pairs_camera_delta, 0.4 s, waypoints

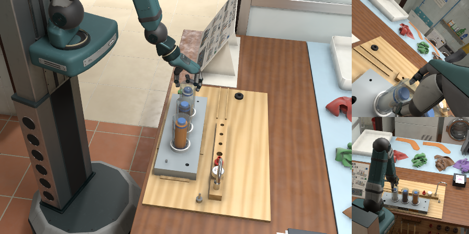R 43 -109 1510, -3 75 66, 98 17 -15, 39, tips 20 10 124, 13 82 125, 6 44 69. Base. Camera 1096, 3 -75 -66

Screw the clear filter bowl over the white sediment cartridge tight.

position x=+0 y=+0 z=+0 rotation rx=+0.0 ry=+0.0 rz=+0.1 grip=-8 thumb thumb_x=-27 thumb_y=+6 thumb_z=+0 index index_x=+26 index_y=-7 index_z=+0 middle middle_x=+0 middle_y=+0 middle_z=-1 | base forward=+0 left=+0 turn_left=+0.0
